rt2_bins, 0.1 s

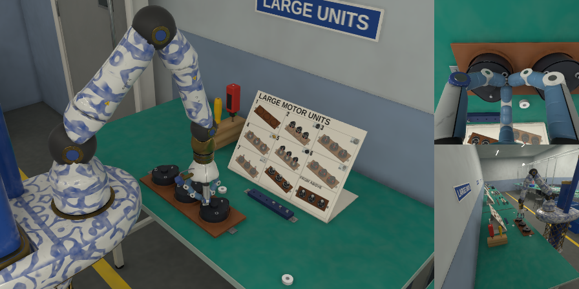R 385 -102 62, -1 1 -100, 51 86 1, 7, tips 0 -11 132, 10 6 133, -11 6 132. Base. Camera -292 -869 871, 59 62 -51, 73 -69 1

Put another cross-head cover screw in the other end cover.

0 128 128 127 126 128 128 246 128 128 128 128 128 128 128 128 128 128 128 128
